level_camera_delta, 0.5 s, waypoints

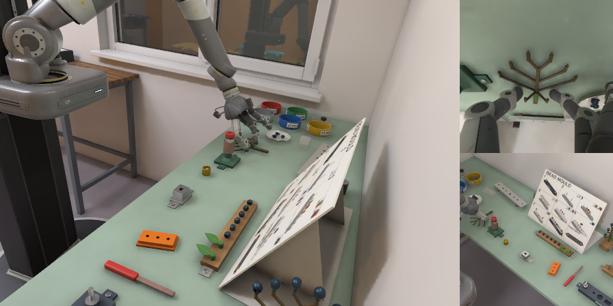R 119 468 1005, 46 85 -26, 49 0 87, 51, tips 0 -38 176, 30 125 157, 0 36 178, -30 125 157. Camera 494, 4 46 89, 100 -9 0

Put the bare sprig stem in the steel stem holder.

R500500500500500500471t500511500i500499501m500486499r500499501
